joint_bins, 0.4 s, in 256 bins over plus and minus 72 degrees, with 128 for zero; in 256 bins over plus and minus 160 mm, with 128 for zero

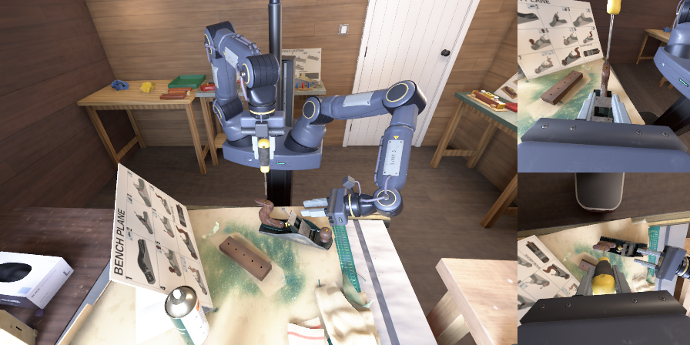R joints -45 45 -12 63 -8 84 -151, 480 64 309, 0 0 -100, -14 99 0, 32. L joints 42 54 29 79 -160 -75 -123, 498 197 136, -10 -92 -37, -99 10 0, 30. Torso joints 589. Base. Camera 1038 204 670, -77 -22 -59, -24 97 -5

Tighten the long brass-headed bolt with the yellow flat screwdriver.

128 127 128 131 128 125 128 1 128 128 128 128 128 128 128 70 128 128 128 128
